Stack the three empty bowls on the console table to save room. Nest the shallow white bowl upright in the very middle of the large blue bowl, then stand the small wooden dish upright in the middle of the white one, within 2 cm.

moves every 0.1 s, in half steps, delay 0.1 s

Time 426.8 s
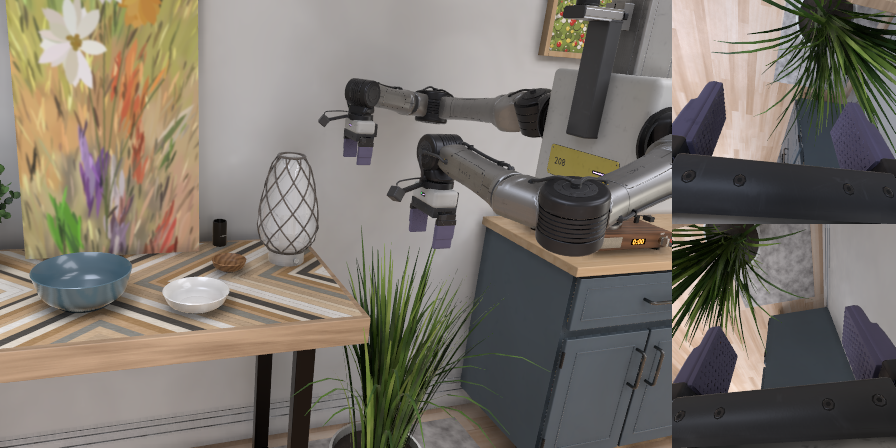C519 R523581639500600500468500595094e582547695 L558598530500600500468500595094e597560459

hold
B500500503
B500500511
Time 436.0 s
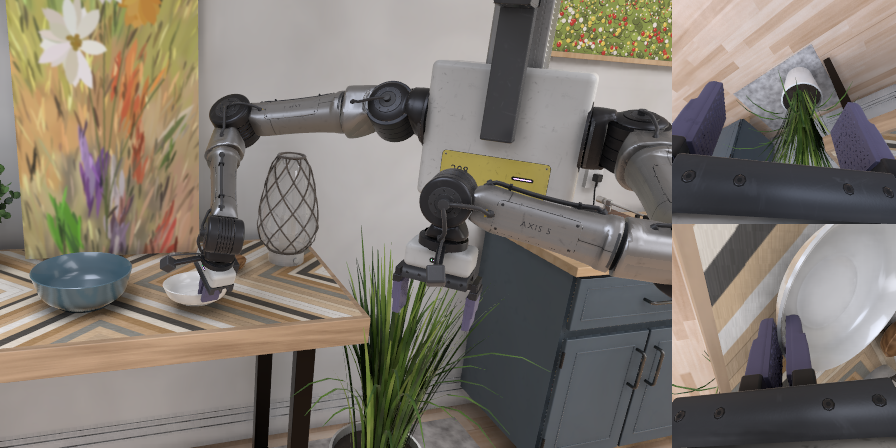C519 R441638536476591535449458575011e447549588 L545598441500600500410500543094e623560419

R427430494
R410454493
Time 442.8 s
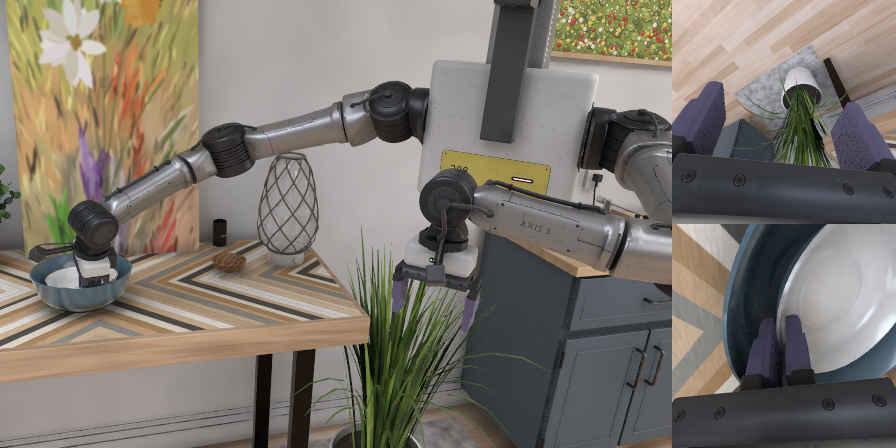C519 R379643533481594527447467578007e447567567 L545598441500600500410500543094e623560419

R506526492479500486509
R507518496
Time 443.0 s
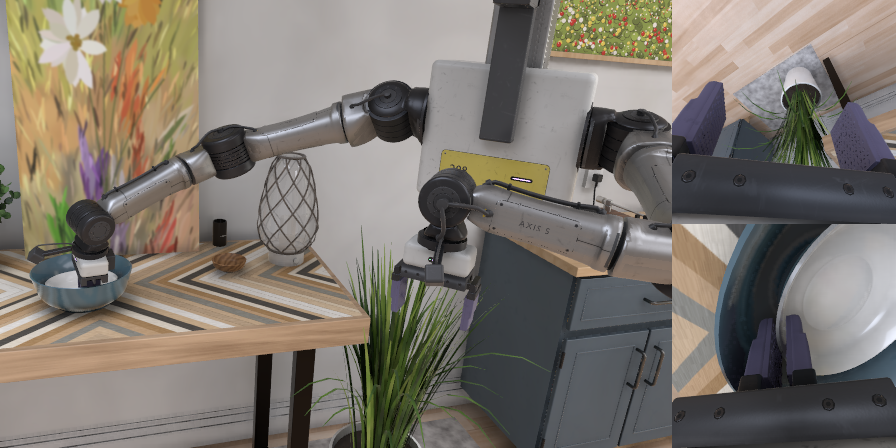C519 R379645533486597518446477581009e447568566 L544598441500600500410500543094e623560419

hold
hold
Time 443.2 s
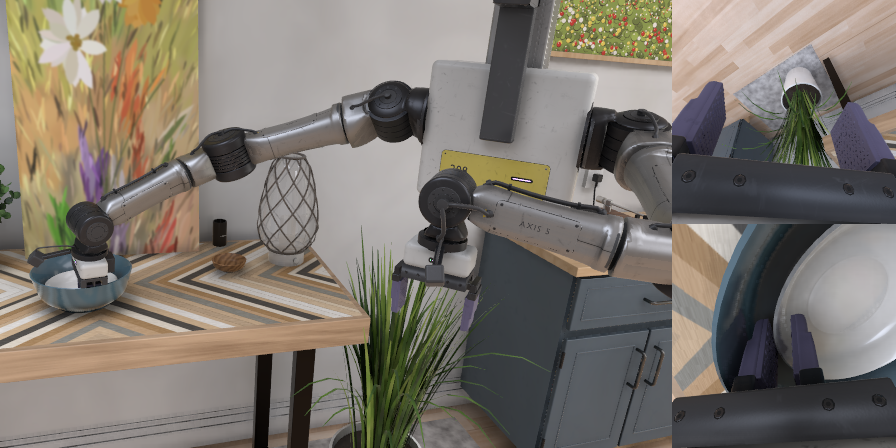C519 R379647533488598515446481582017e448569566 L545598441500600500410500543094e623560419

hold
hold
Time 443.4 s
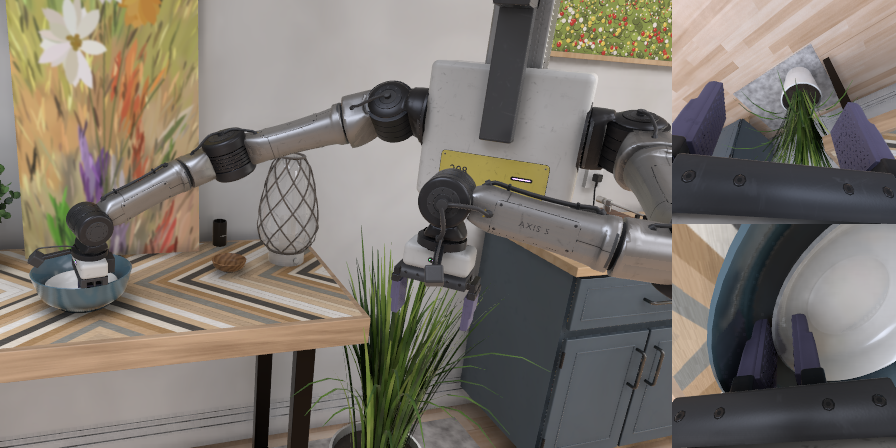C519 R379647533489598514446482582017e448569566 L545598441500600500410500543094e623560419

hold
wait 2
R504482494
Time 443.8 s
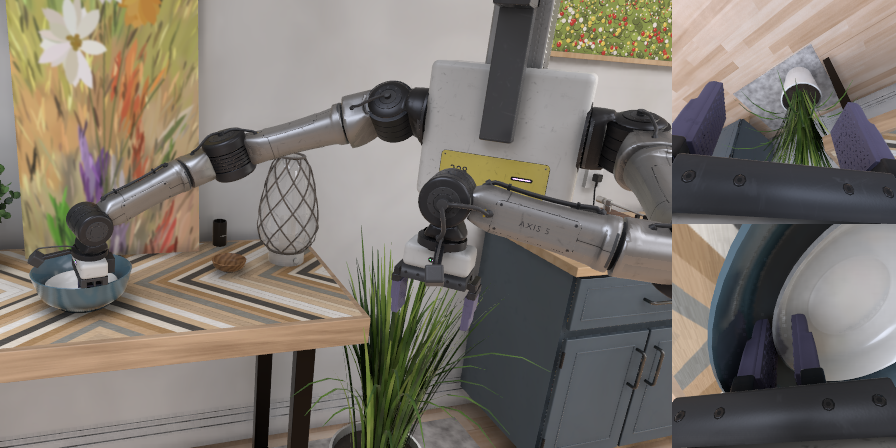C519 R379647533489598514446482582016e448569566 L545598441500600500410500543094e623560419

R506460494
R503436495
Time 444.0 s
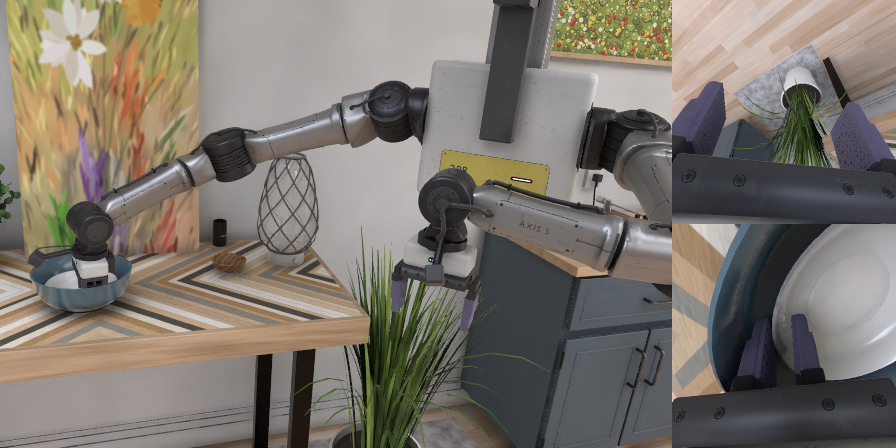C519 R380645532489598514445483582017e447567569 L545598441500600500410500543094e623560419

R503420503
R516416518502504499500
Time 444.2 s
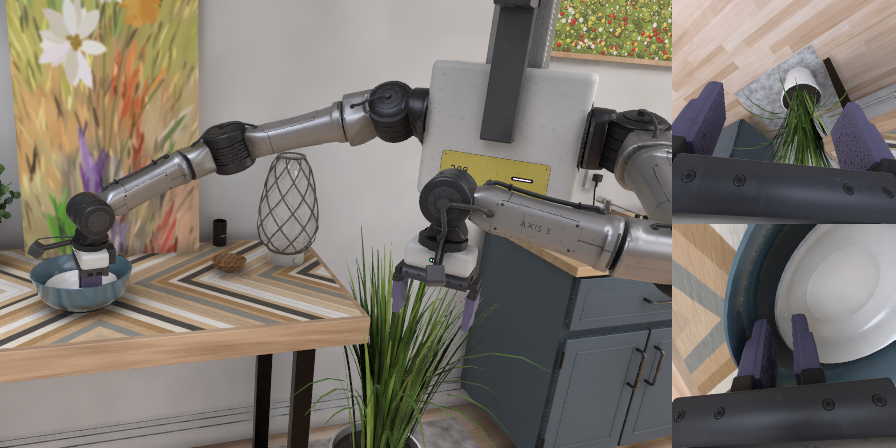C519 R380637532489598514445482582017e446562573 L545598441500600500410500543094e623560419

R537424536504508499500
R560452554504514501500
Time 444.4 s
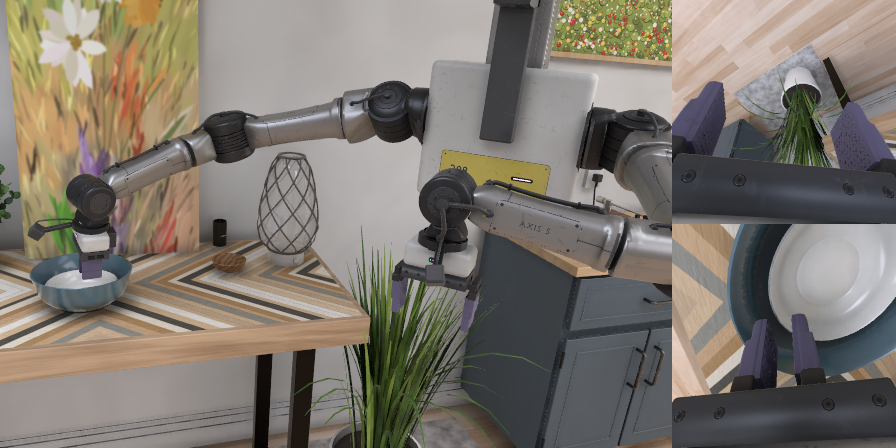C519 R381630533489598514446482582017e446559576 L545598441500600500410500543094e623560419

R574480566506516500503
R580498573506518500500
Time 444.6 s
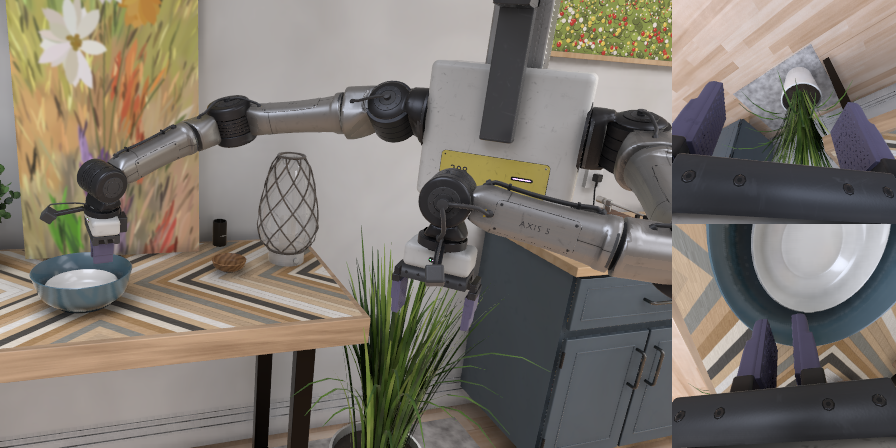C519 R387624538489598516450480585017e447551585 L545598441500600500410500543094e623560419

R583504574506518500506
R583506574506518500500
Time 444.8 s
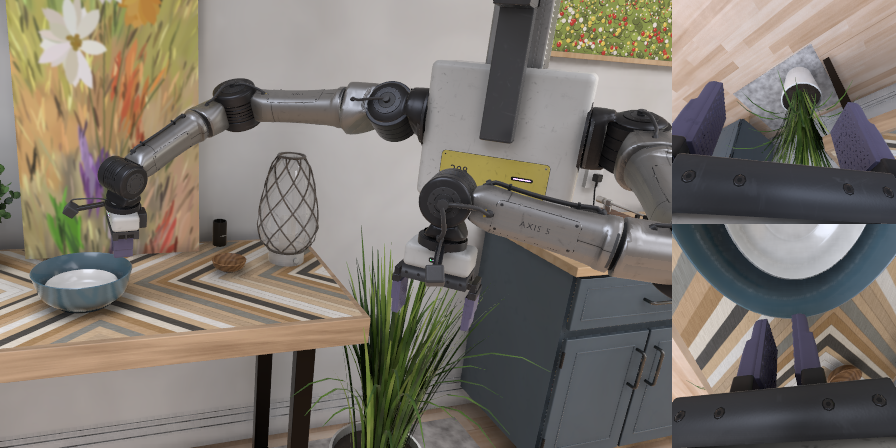C519 R396624546489598519456478587020e448542592 L545598441500600500410500543094e623560419

R580506573504518499503e521434539
R580506573504518499500
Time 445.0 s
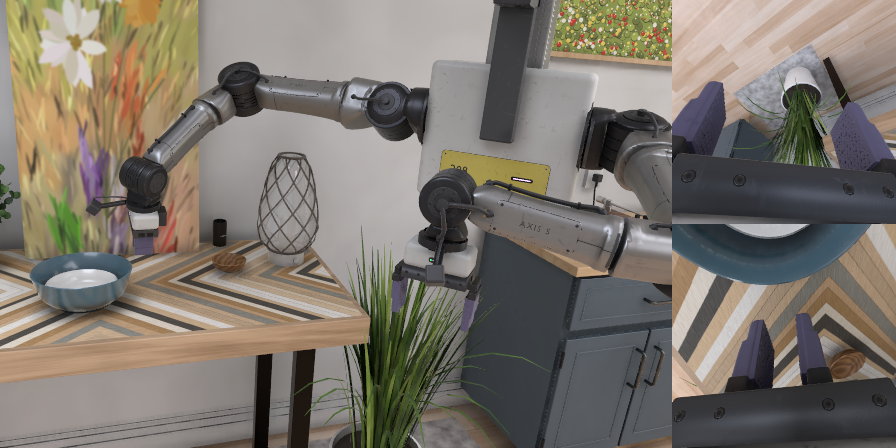C519 R404624554490597522462476589023e450533597 L545598441500600500410500543094e623560419

R583506574506518500504
R583508574506518500500
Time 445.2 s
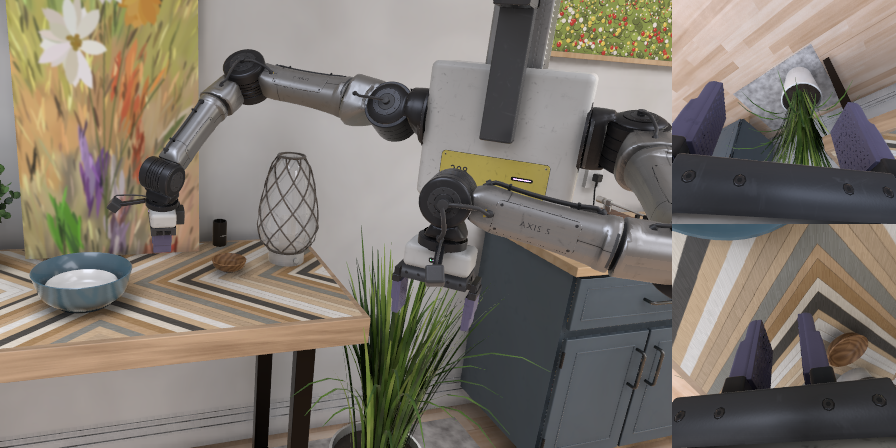C519 R413625562491597524468475591026e453527601 L545598441500600500410500543094e623560419

R580508573506518500500
R581512575506518500500
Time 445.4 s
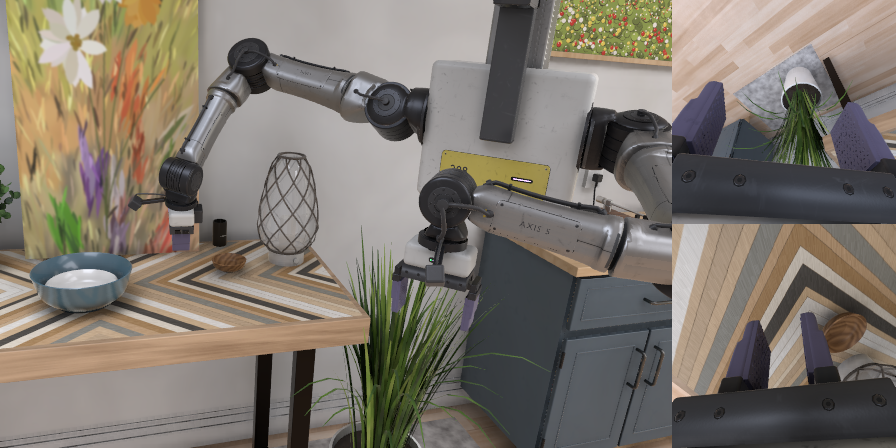C519 R422626569492596527474472592030e455521603 L545598441500600500410500543094e623560419

R576520572506518500500
R568532566506516500500
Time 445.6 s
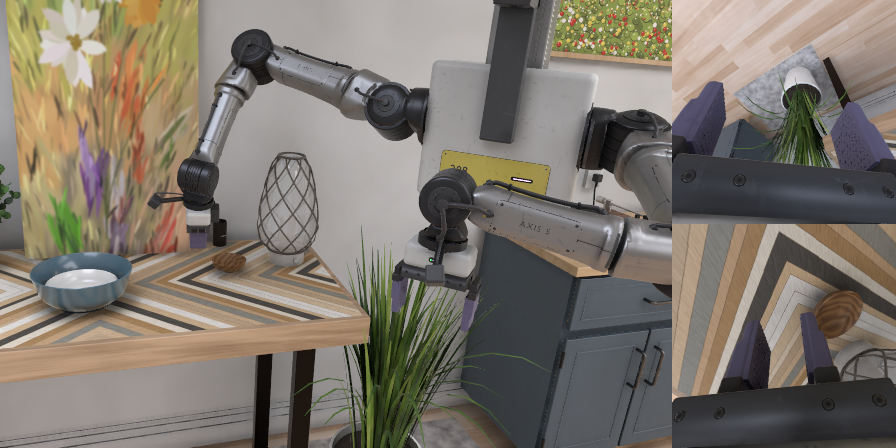C519 R430627578494595530480470593030e457516605 L545598441500600500410500543094e623560419

R556540557504514501503
R541548541504514501500
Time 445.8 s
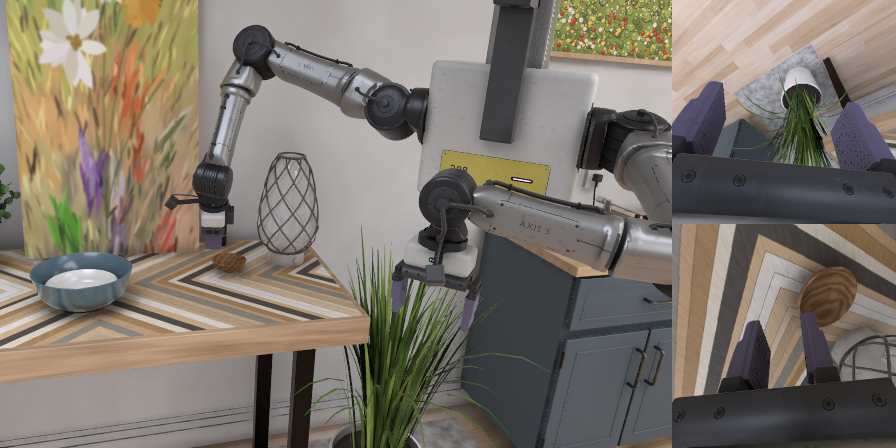C519 R439631587496594532487467594030e457515605 L545598441500600500410500543094e623560419

R523548526504510501500
R509530514502506499500
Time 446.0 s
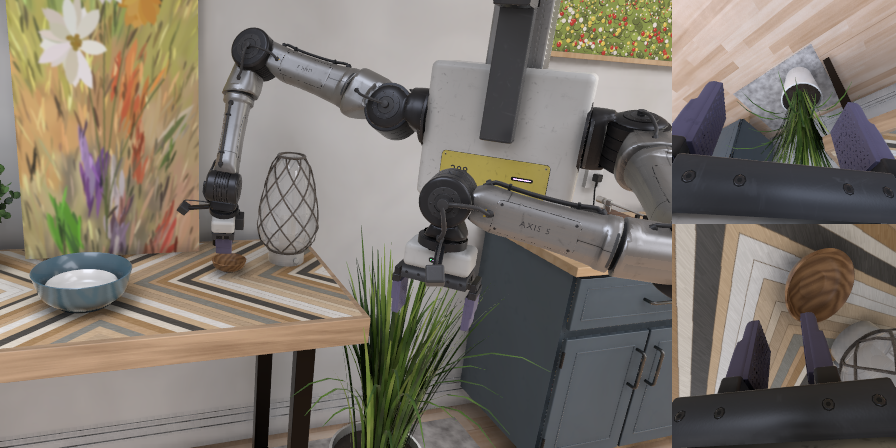C519 R443635590497594534491466594030e456517605 L545598441500600500410500543094e623560419

R502510506
hold
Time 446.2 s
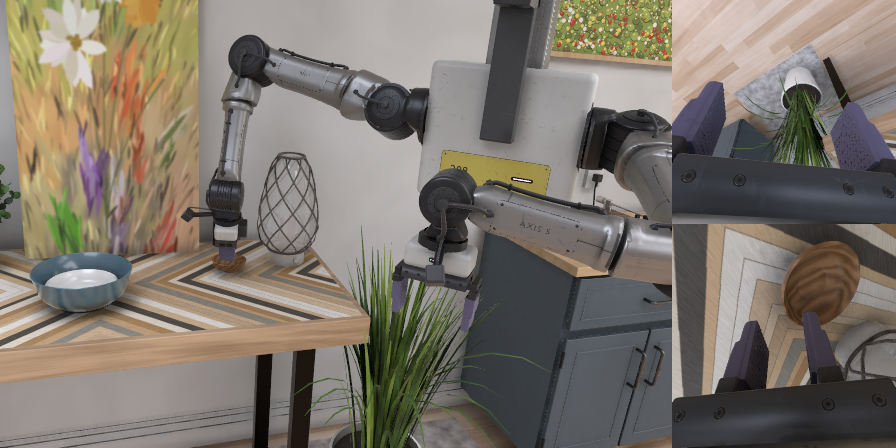C519 R444639592498594535493465594033e455519604 L545598441500600500410500543094e623560419

hold
hold
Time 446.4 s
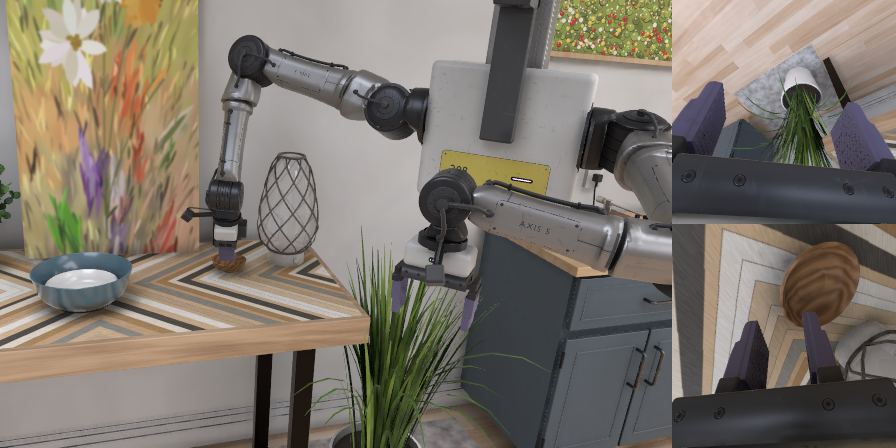C519 R444639592498594534494465594033e455519604 L545598441500600500410500543094e623560419

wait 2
R497516505
R497534511
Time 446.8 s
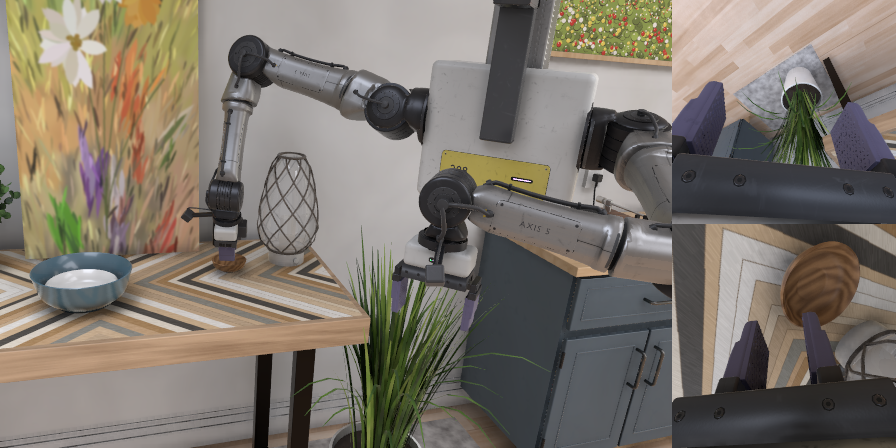C519 R444639592498594534494465594033e455519604 L545598441500600500410500543094e623560419

R499544517
R497542518
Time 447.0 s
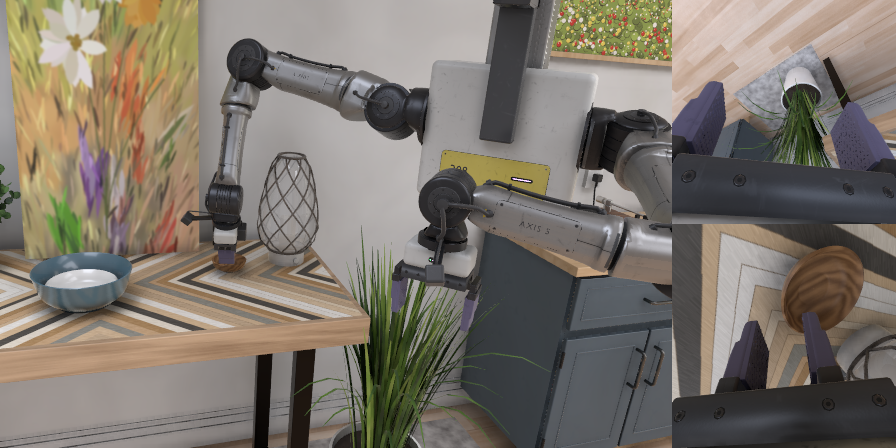C519 R443644593498594534494466594033e454524603 L545598441500600500410500543094e623560419

R497534516499500503500
R499526511
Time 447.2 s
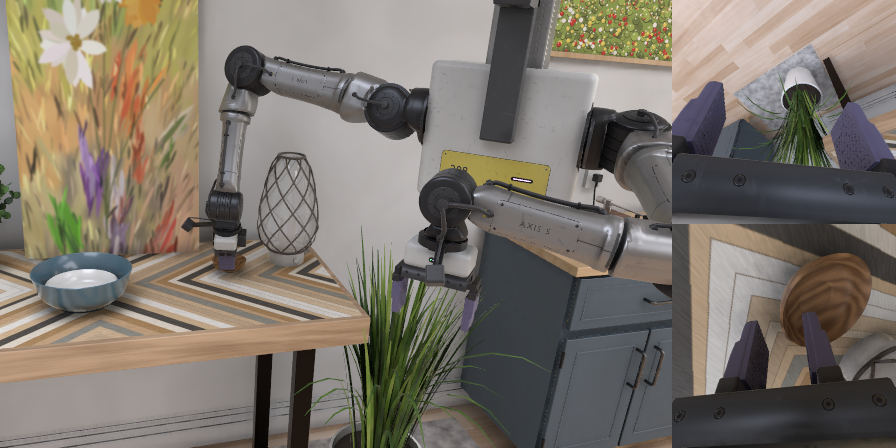C519 R443648595498594534494466594033e453527602 L545598441500600500410500543094e623560419

R500514506
hold
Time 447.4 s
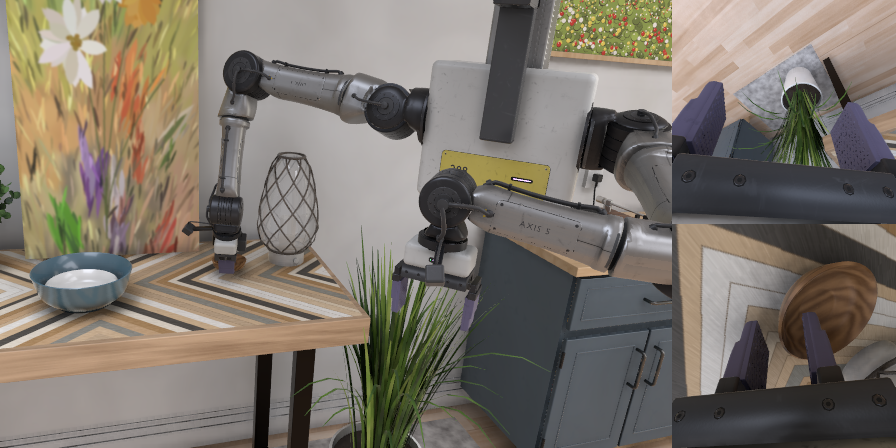C519 R443651596497594534494466594033e453529602 L545598441500600500410500543094e623560419

hold
R500500500500500500467
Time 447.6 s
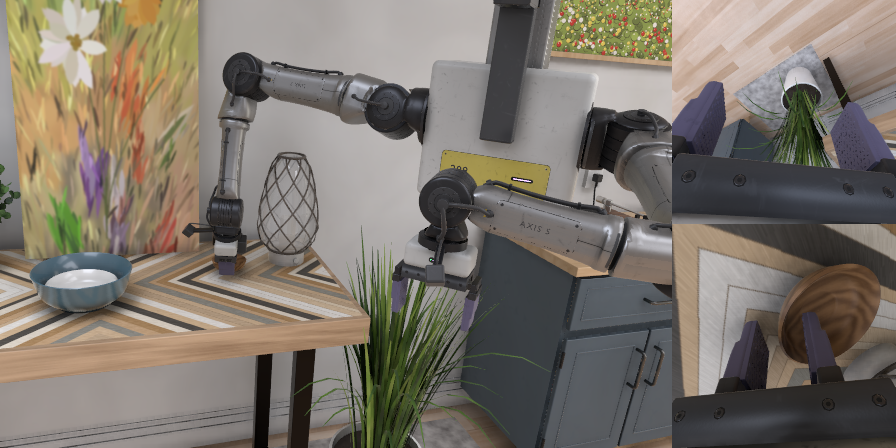C519 R443651596497594534494466594033e453529602 L545598441500600500410500543094e623560419

hold
hold
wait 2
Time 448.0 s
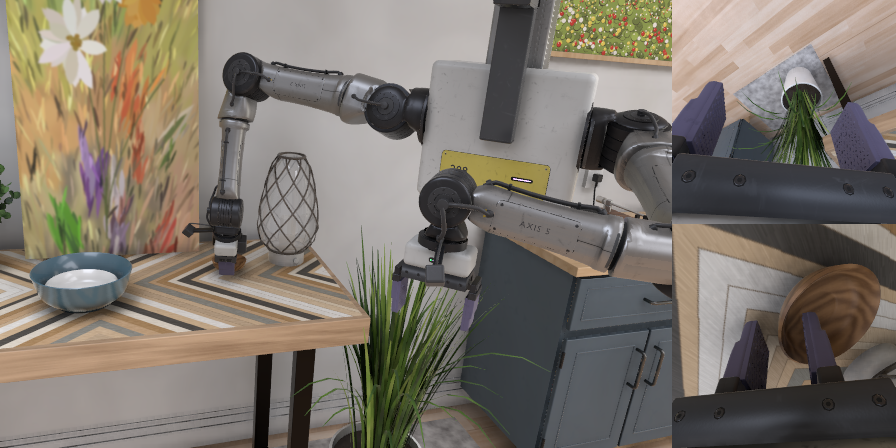C519 R443651596497594534494466594030e453529602 L545598441500600500410500543094e623560419

hold
hold
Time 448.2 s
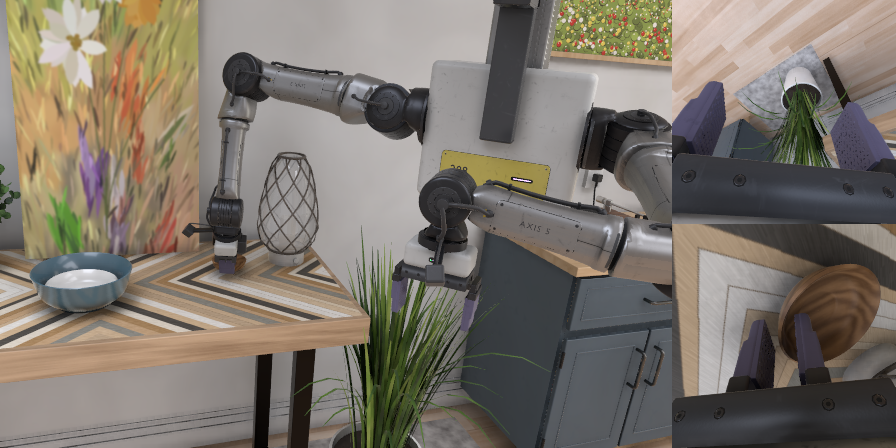C519 R443651596497594534494466594012e453529602 L545598441500600500410500543094e623560419

hold
hold
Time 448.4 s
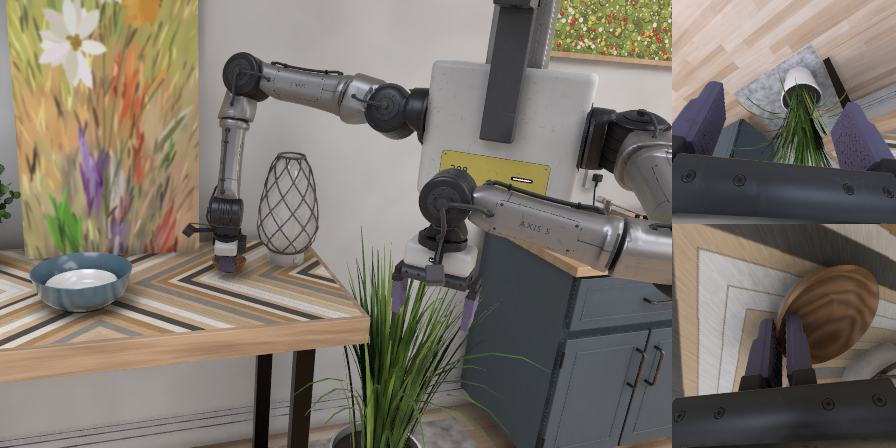C519 R443651596497594534494466594008e453529602 L545598441500600500410500543094e623560419

hold
R499480498
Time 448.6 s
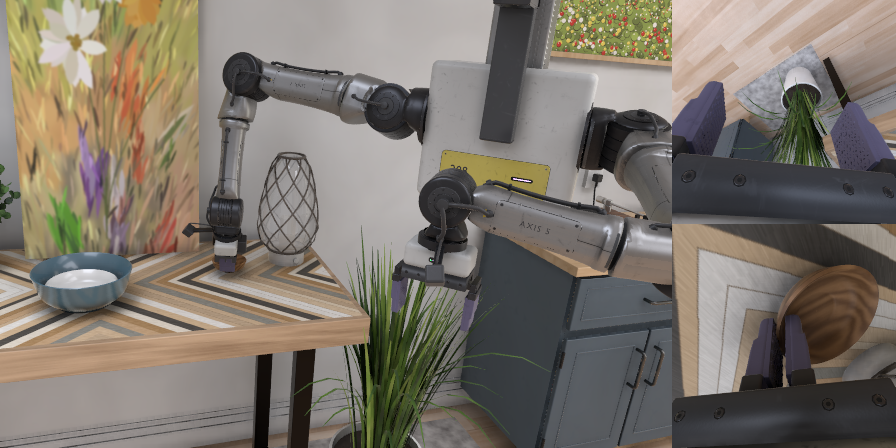C519 R443651596497594534494466594007e453529602 L545598441500600500410500543094e623560419

R497456497
R489432493e518444517
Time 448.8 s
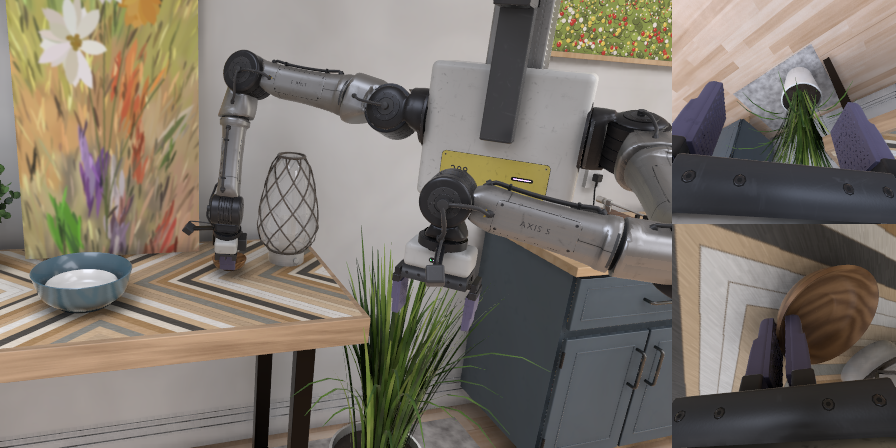C519 R443648596497594534494466594007e453527602 L545598441500600500410500543094e623560419

R480418483500496500500e523440518
R462420468502486499500e521446514
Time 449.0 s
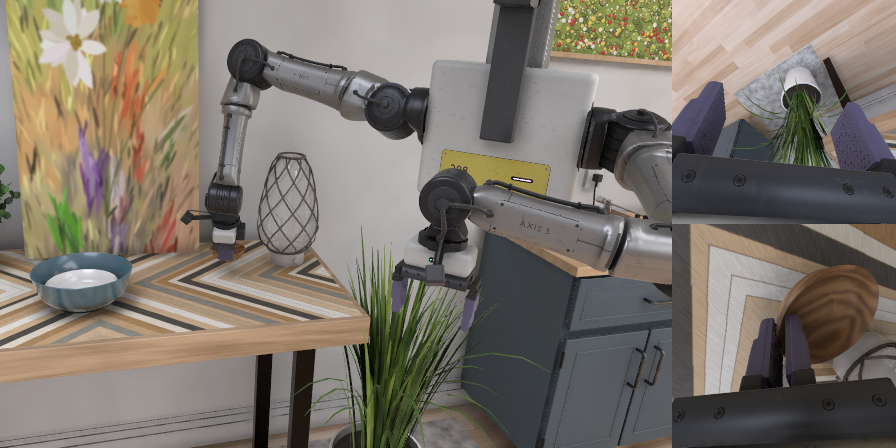C519 R441637594496594534493466594007e456518605 L545598441500600500410500543094e623560419

R445432453501478497500
R430452441499474498500
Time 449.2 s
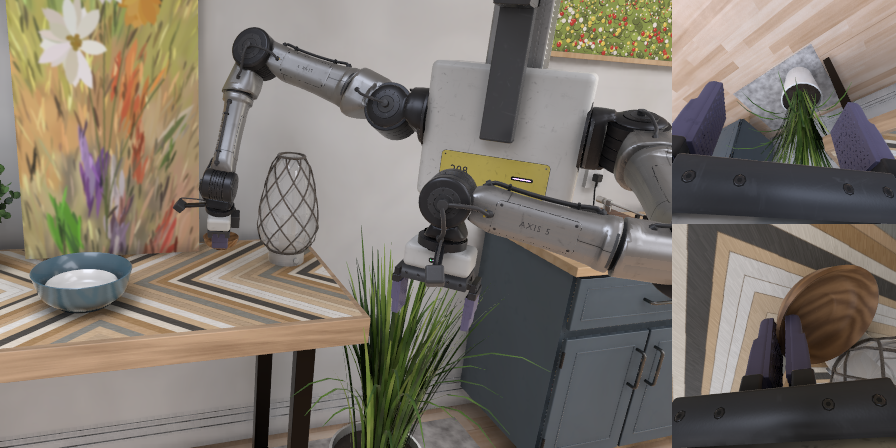C519 R435630589495594534485466593007e458514606 L545598441500600500410500543094e623560419

R422470433500472500500
R418486430501472502500
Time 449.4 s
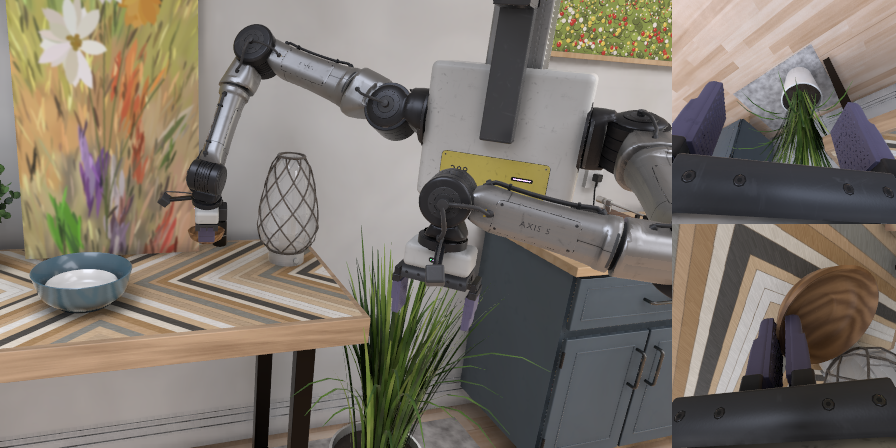C519 R427626582491594533475466591007e457515605 L545598441500600500410500543094e623560419

R416496428501472502500
R416500428500472500500
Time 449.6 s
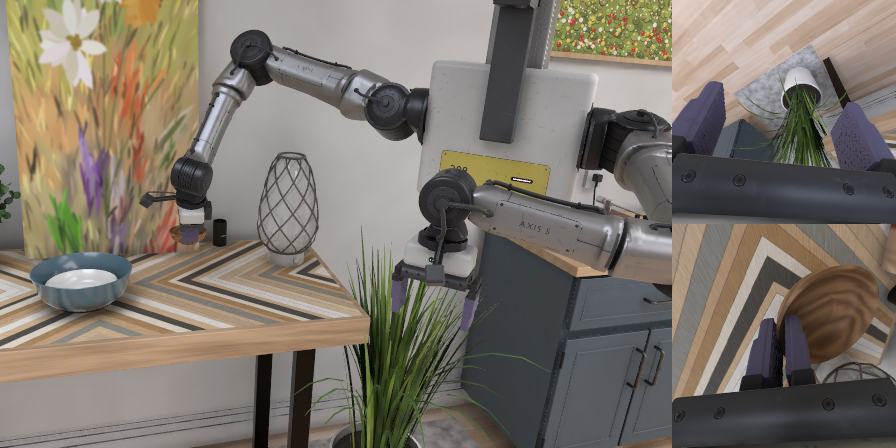C519 R420626577489594532468466588007e456517604 L545598441500600500410500543094e623560419

R418502428500472500500
R418502428501470502500
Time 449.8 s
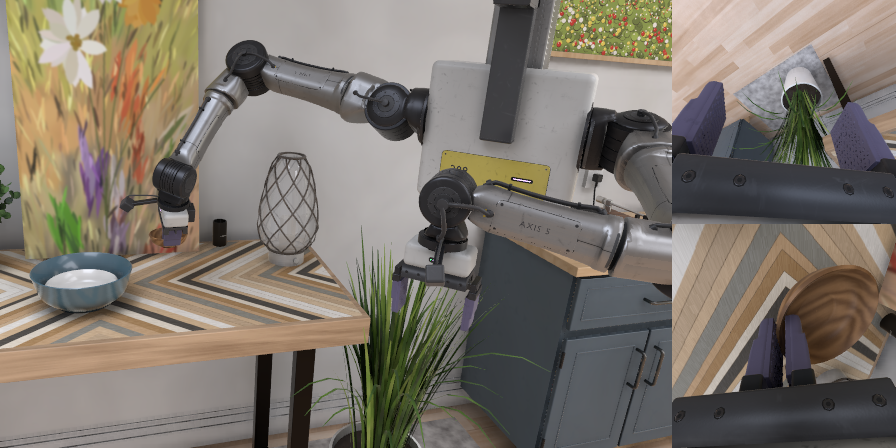C519 R409626567485594530457466584007e452527600 L545598441500600500410500543094e623560419

R416504428501470502500
R415504426498472501500
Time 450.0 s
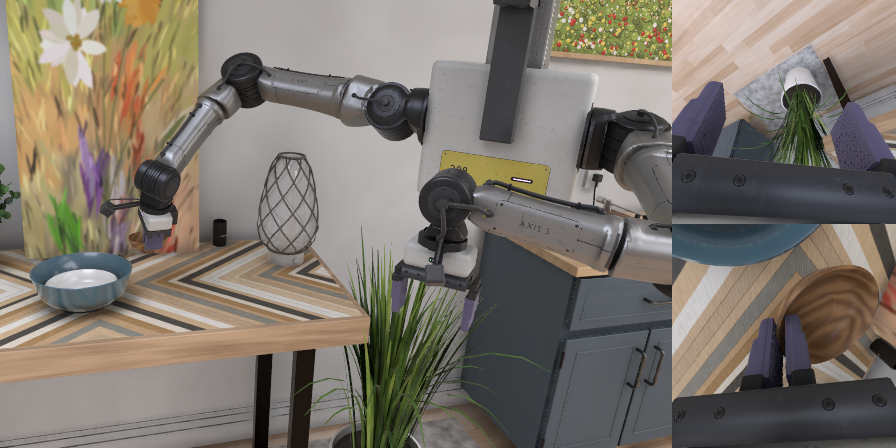C519 R402626561482594529450466579007e451530599 L545598441500600500410500543094e623560419

R418502428499472503500
R422502433501474502500
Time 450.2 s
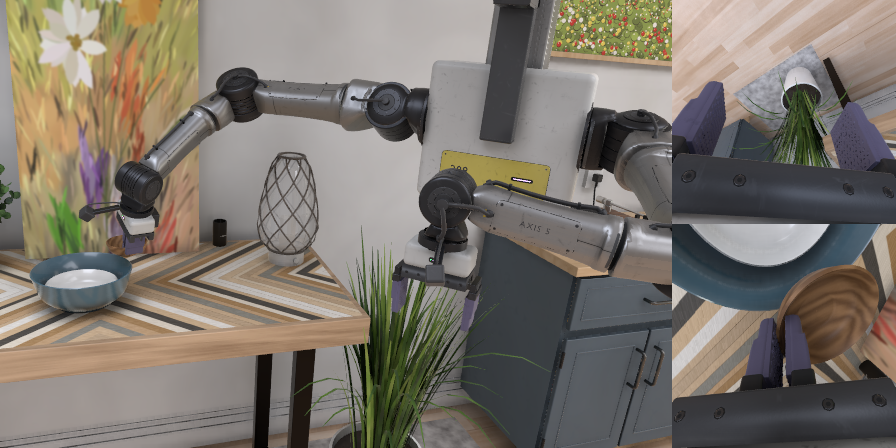C519 R393626553480594527442467574007e449539595 L545598441500600500410500543094e623560419

R430502439501476502500
R441502448501480502500
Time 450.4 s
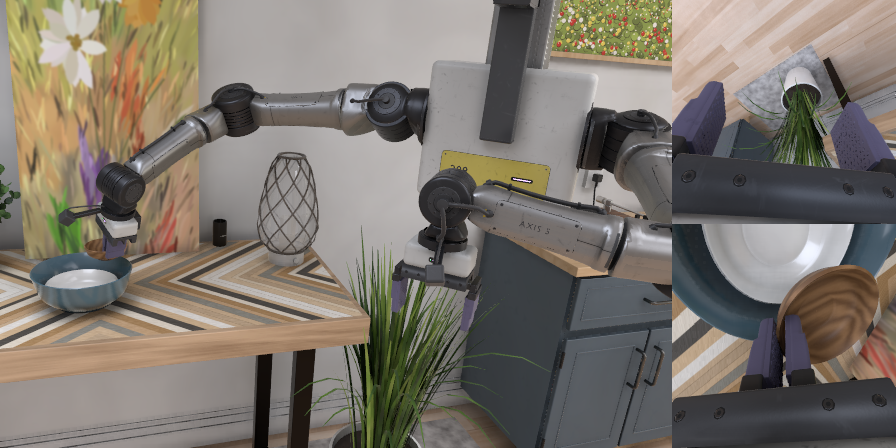C519 R383626545477594524434467567007e447550587 L545598441500600500410500543094e623560419

R453502458501484502500
R472502478501490502500
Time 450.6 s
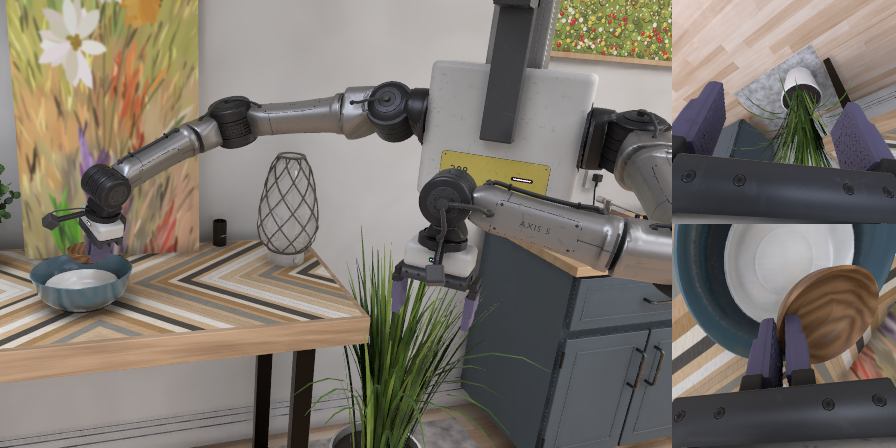C519 R378627540476594523430467563007e446555581 L545598441500600500410500543094e623560419

hold
hold
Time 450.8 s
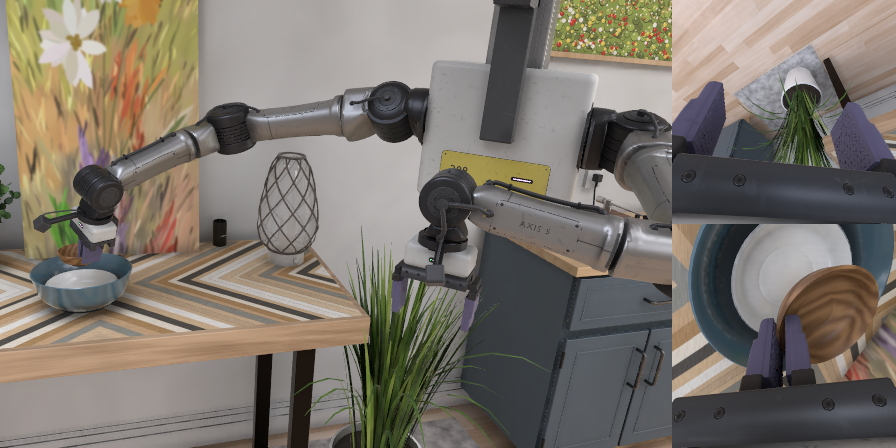C519 R377627539475594522429466562007e446556580 L545598441500600500410500543094e623560419

hold
R500520500501500502507
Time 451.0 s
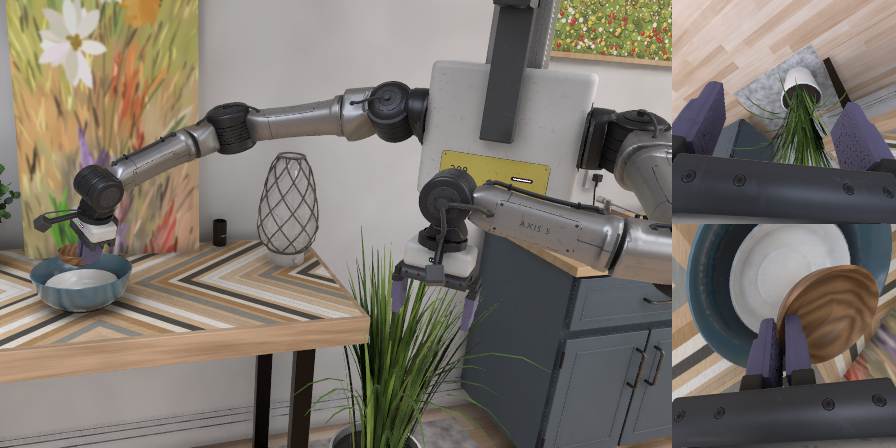C519 R377627539475594523429466561007e446556580 L545598441500600500410500543094e623560419

R499538503
R499552504e504518486
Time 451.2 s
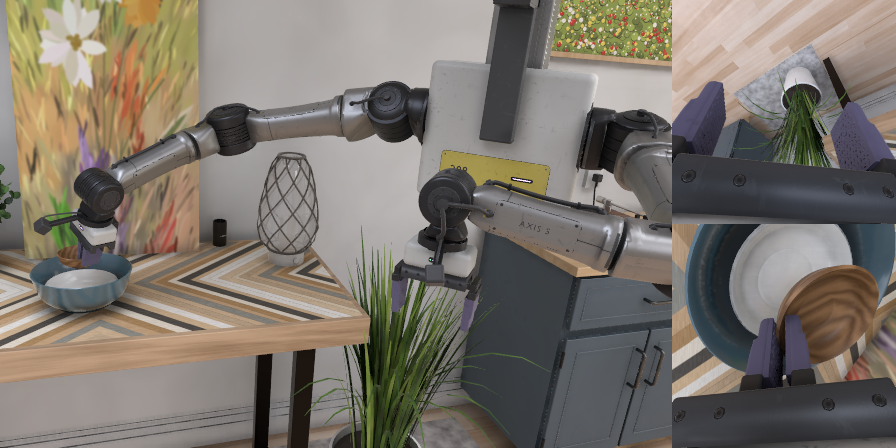C519 R377631539474594523429466561007e446558579 L545598441500600500410500543094e623560419

R497554505499500503500
R497550503
